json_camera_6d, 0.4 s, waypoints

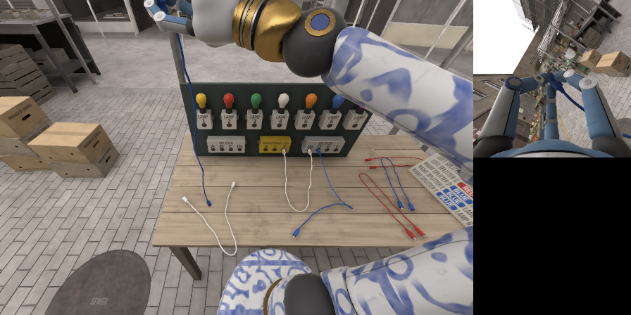R -119 -257 283, -86 -47 22, -14 63 76, 13, tips 0 -13 145, 14 6 146, -15 6 146. Base. Head 0 46. Camera 774, 0 -70 -72
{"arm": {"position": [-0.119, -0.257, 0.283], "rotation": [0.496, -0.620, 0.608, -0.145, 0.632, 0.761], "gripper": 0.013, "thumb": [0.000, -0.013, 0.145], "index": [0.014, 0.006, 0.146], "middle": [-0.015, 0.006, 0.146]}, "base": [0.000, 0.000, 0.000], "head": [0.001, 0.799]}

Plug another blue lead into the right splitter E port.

{"arm": {"position": [-0.118, -0.258, 0.283], "rotation": [0.499, -0.618, 0.607, -0.144, 0.631, 0.762], "gripper": 0.000, "thumb": [0.000, -0.013, 0.145], "index": [0.009, 0.005, 0.144], "middle": [-0.010, 0.006, 0.144]}, "base": [-0.003, -0.043, 0.000], "head": [0.001, 0.799]}
